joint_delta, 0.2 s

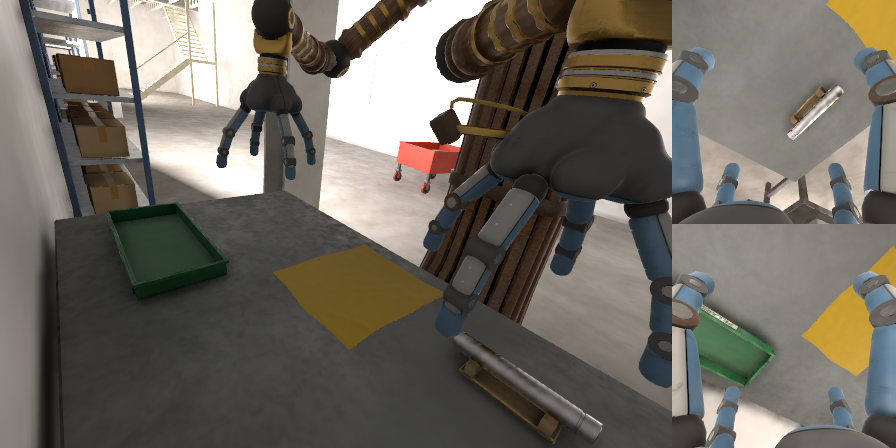R joints 47 46 -85 96 46 -98 -46, 652 -185 1037, 0 0 -100, 0 100 0, 195, tips 0 -110 179, 109 0 179, 0 109 179, -109 0 179. L joints -42 47 91 101 -47 -97 34, 609 377 1039, 0 0 -100, 0 -100 0, 195, tips 0 110 179, 110 0 179, 0 -110 179, -110 0 179. Torso joints 628. Base. Camera 923 478 1199, -54 -74 -40, -83 54 11

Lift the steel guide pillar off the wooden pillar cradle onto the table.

R499500500501499499502500 L502500500500501500499500 B518458529
